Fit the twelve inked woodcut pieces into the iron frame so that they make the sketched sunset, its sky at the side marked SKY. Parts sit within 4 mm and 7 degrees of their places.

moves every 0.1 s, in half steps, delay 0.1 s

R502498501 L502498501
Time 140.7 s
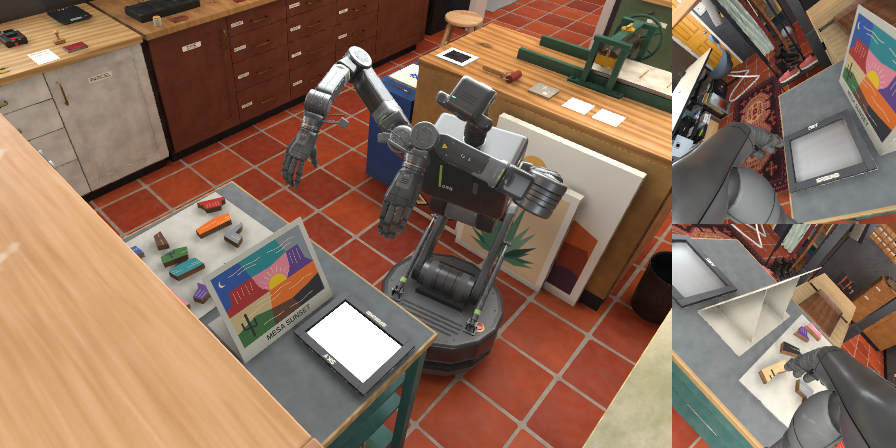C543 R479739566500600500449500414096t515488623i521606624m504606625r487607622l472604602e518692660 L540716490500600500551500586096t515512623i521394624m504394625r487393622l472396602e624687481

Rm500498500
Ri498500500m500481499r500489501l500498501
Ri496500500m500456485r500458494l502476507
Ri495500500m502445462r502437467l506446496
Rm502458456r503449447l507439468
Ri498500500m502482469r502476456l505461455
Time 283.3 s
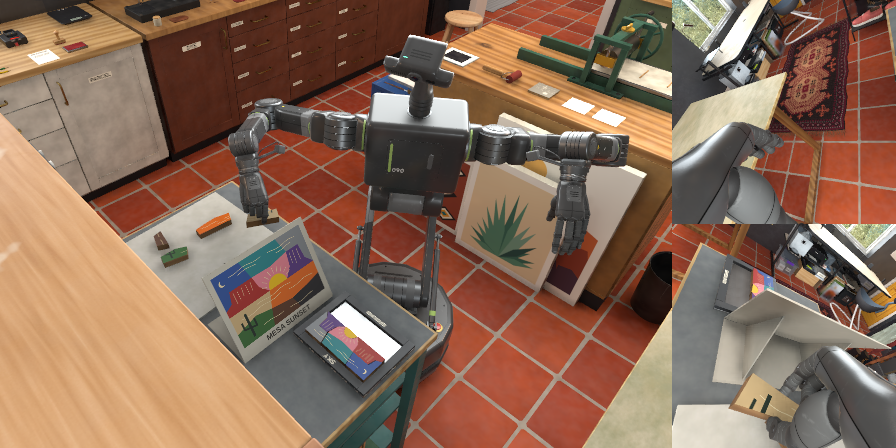C543 R449744528500600500528500404012t515529624i515566625m506545563r490543556l478542551e444720623 L641717479500600500514500599096t515512623i521394624m504394625r487393622l472396602e698702549

R533374465499522498500e445466437
R542380458500524500500e438458419
R555394446502528499500e431448398
R566412434502530499500
R579438422500534500500
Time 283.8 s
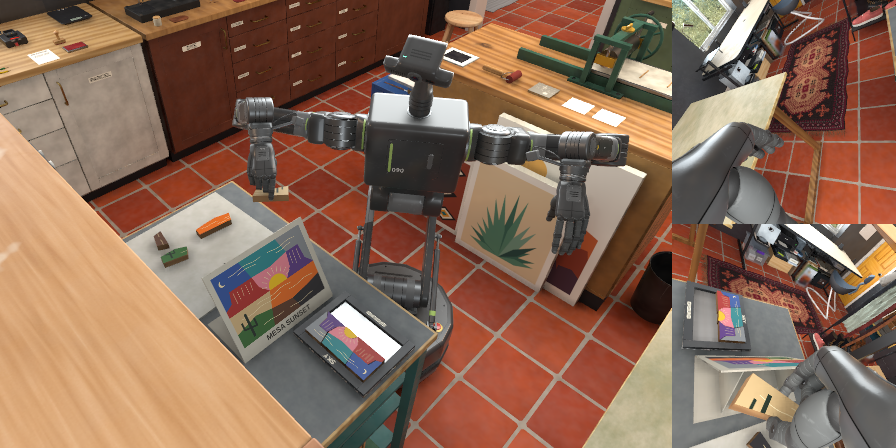C543 R461715516500600500506500400012t515529624i515566625m506545563r490543556l478542551e429708599 L640717479500600500514500599096t515512623i521394624m504394625r487393622l472396602e698702549

R588466413499534498500
R594496409499534498500
R596520408499534498500
R592538411500532500500e517452336
R589552414500530500500
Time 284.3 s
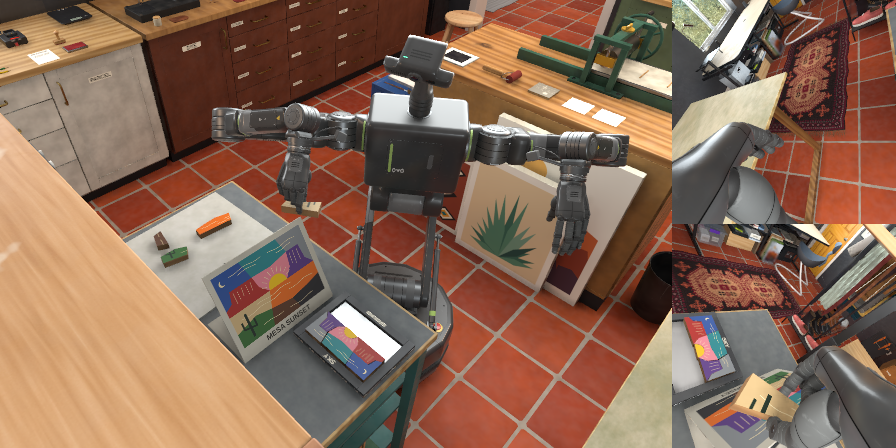C543 R485716494500600500477500403012t515529624i515566625m506545563r490543556l478542551e426692556 L641717479500600500514500599096t515512623i521394624m504394625r487393622l472396602e698702550

R584562418500530500500
R579572424499528498500
R576578427498526499500
R571584430498524501500
R570590433498524501500e576528398
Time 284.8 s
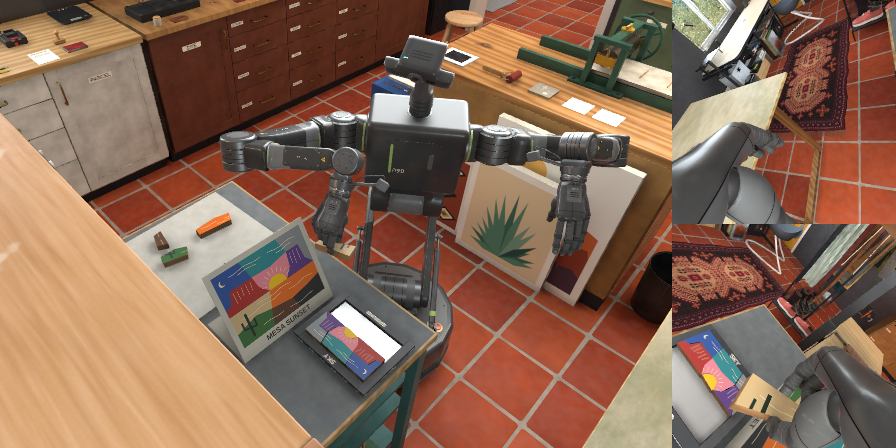C543 R506734474500600500454500411012t515529624i515566625m506545563r490543556l478542551e442692520 L641717479500600500514500599096t515512623i521394624m504394625r487393622l472396602e698702550

R566594436500522500500
R563596439499522498500
R559600440499520498500
R557600441498520501500
R554602444498518501500e582556452
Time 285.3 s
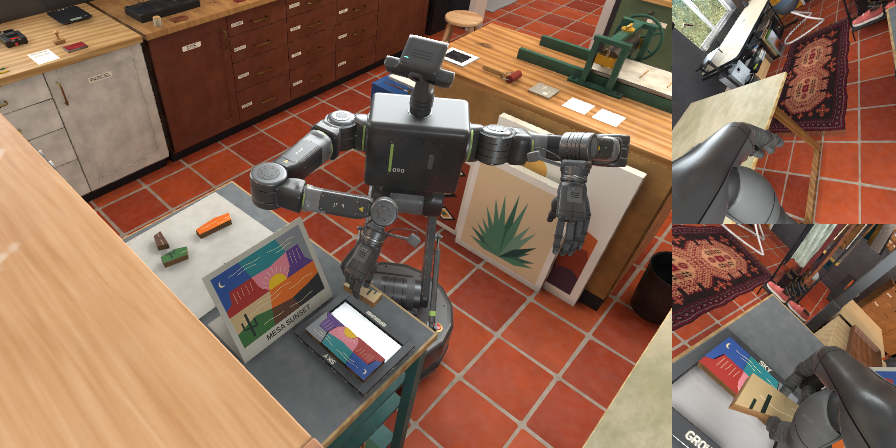C543 R525762457499600500437500422012t515529624i515566625m506545563r490543556l478542551e464705501 L641717479500600500514500599096t515512623i521394624m504394625r487393622l472396602e698702550

R548594452500516500500e574550463
R540584459499514498500e565546474
R530564468499512498500
R518544478498508499500
R507522489
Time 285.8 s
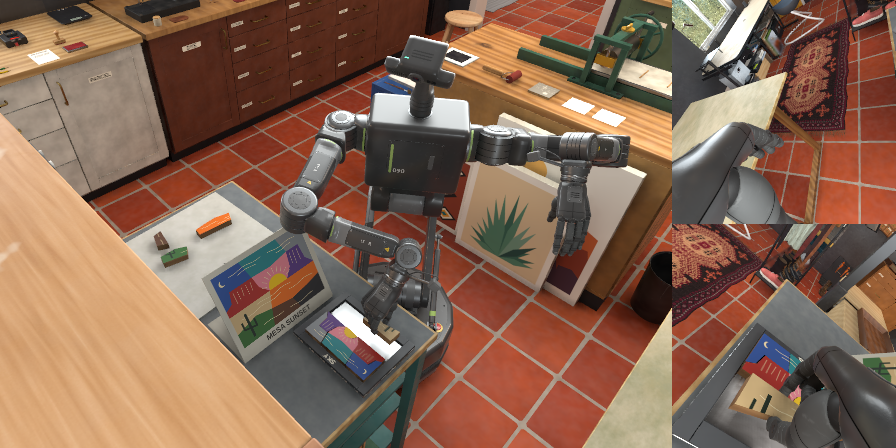C543 R534779448500600500430500429012t515529624i515566625m506545563r490543556l478542551e479716495 L641717479500600500514500599096t515512623i521394624m504394625r487393622l472396602e698702549

R499506498500502500500
R496498501
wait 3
R497498503
hold
R497498503
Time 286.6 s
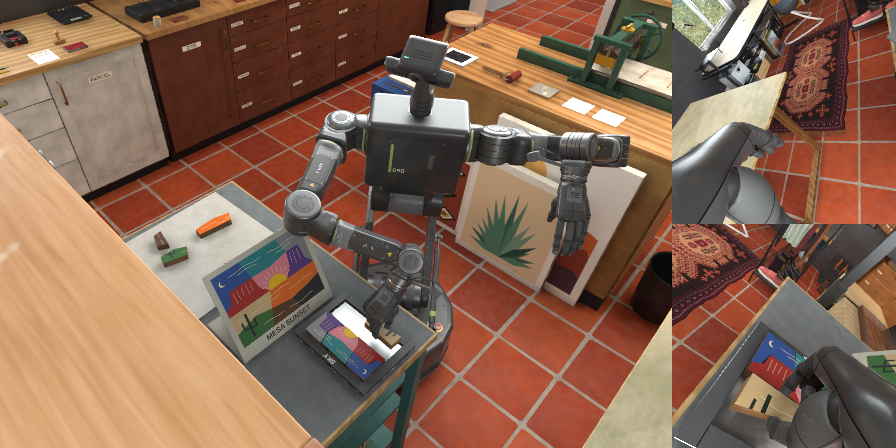C543 R534780448500600500429500430012t515529624i515566625m506545563r490543556l478542551e480717495 L641717479500600500514500599096t515512623i521394624m504394625r487393622l472396602e698702549

hold
hold
hold
R499508502500496500500
R499520504500494500500
R499530504
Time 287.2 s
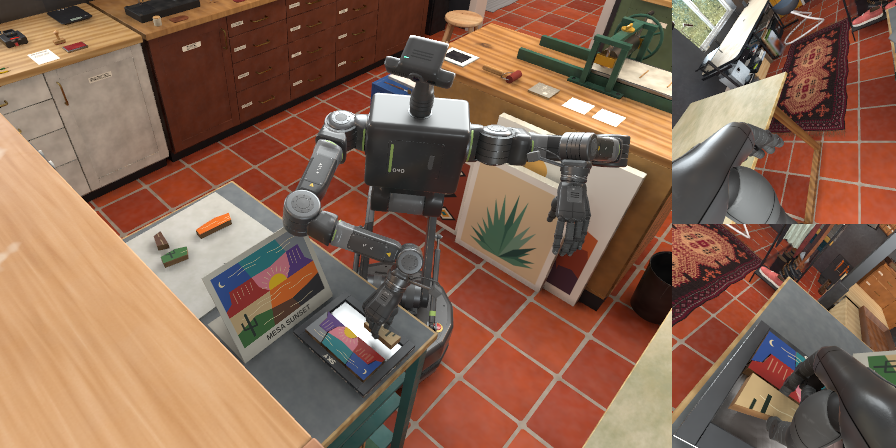C543 R534783449500600500431500428012t515529624i515566625m506545563r490543556l478542551e479718495 L641717479500600500514500599096t515512623i521394624m504394625r487393622l472396602e698702549

R501530502
R500526500
R498522501
R498514501
R499508502
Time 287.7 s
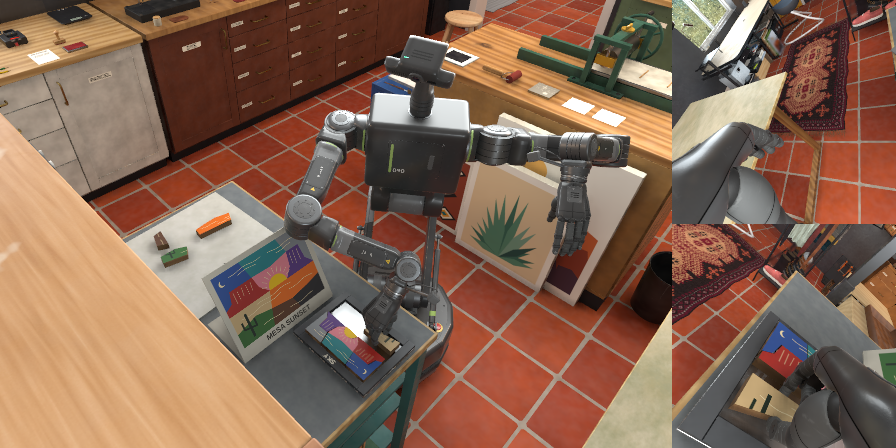C543 R534789449500600500431500428012t515529624i515566625m506545563r490543556l478542551e480722496 L641717479500600500514500599096t515512623i521394624m504394625r487393622l472396602e698702549

hold
hold
hold
Rt501507499i501493499
R498498501t501500500i500499500
Rt500499500i500501500
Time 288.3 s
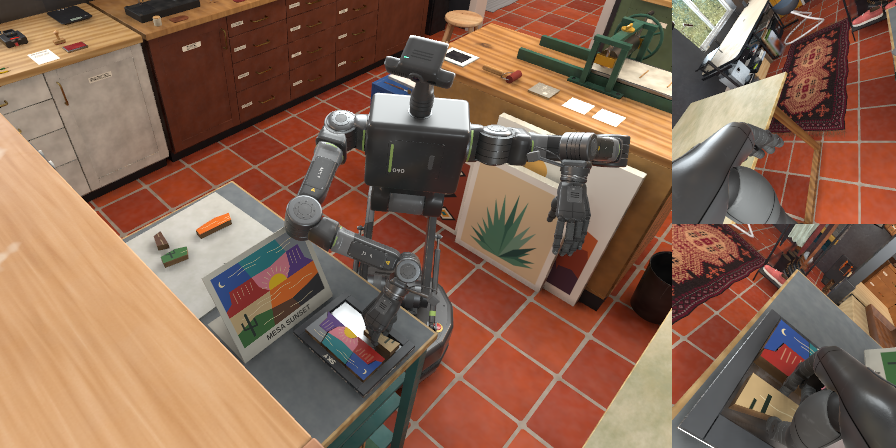C543 R534790449500600500431500428013t516528624i515566625m506545563r490543556l478542551e480722496 L641717479500600500514500599096t515512623i521394624m504394625r487393622l472396602e698702549

Rt500499500i500501500
Rt500498500i500502500
Rt500498500i500503500
Rt500497500i500503500
Rt500497500m500499503r500498502l500499502
Rm500499506r500499504l501498503
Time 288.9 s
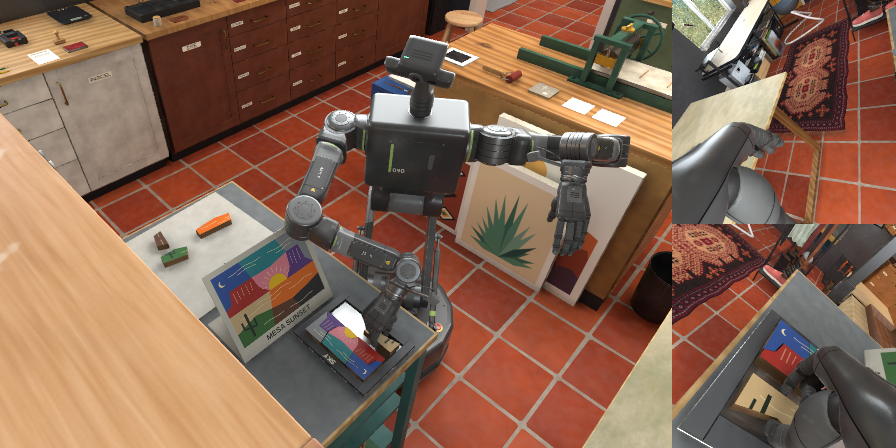C543 R534790449500600500431500428019t515524624i515571625m506545563r490543556l478541551e480722496 L641717479500600500514500599096t515512623i521394624m504394625r487393622l472396602e698702549

Rt500498500i500501500r500498507l501498505
Ri500501500m500500506l500499503
Rm500500506r500500504
R501496502492500507500r500500502l500500502e511492495
R501492504477500522500r500500502
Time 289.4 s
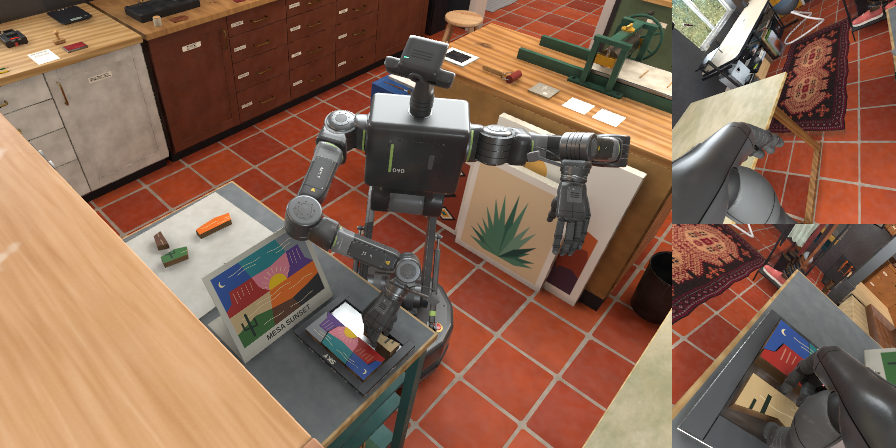C543 R534790449498600498431498428021t515522624i515572625m506544573r490541564l478539556e481721495 L641717479500600500514500599096t515512623i521394624m504394625r487393622l472396602e698702549

R504488505469500530500m500500501
R503488503471500528500r500500502l500500502
R497490497479500519500r500499501
R488496487490500509500r500499501
R482498482l501500501
